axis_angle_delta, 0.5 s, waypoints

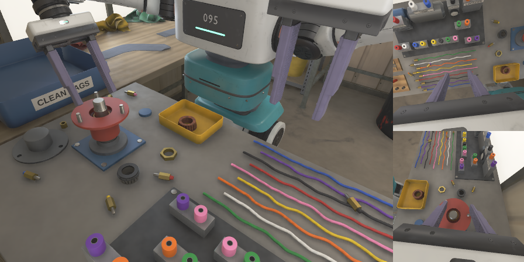R 485 -64 1024, 5 54 -84, 100 -9 0, 70. L 379 339 1118, 0 0 -100, 0 -100 0, 56. Base. Camera 740 432 1326, -62 -49 -62, -63 77 2

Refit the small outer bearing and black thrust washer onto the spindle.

right position: 1.6 7.3 -1.8; rotation: -1.00 0.08 0.01 21.4
left position: 0.0 0.0 0.0; rotation: -0.95 -0.27 -0.16 0.1
base: 0.0 0.0 0.0
